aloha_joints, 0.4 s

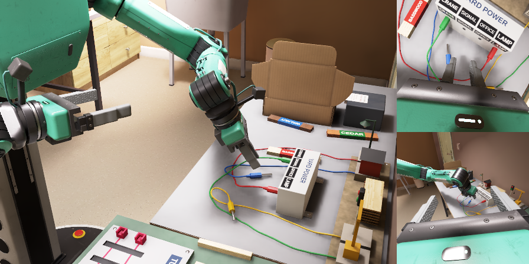R joints -3 52 3 136 -72 41 -47, 447 -188 317, 41 91 -7, 91 -41 10, 110. L joints 54 23 -69 99 27 -99 -94, 636 101 81, 47 21 -86, 40 -92 -1, 28. Torso joints 666. Camera 897 -744 645, -38 79 -49, 90 43 -1
[0.944, 0.404, -1.205, 1.733, 0.465, -1.722, -1.643, 0.25, -0.047, 0.905, 0.052, 2.372, -1.259, 0.711, -0.822, 1.00, 0.666]

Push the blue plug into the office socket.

[0.878, 0.400, -1.196, 1.727, 0.408, -1.815, -1.456, 0.25, -0.046, 0.905, 0.052, 2.372, -1.260, 0.711, -0.821, 1.00, 0.666]
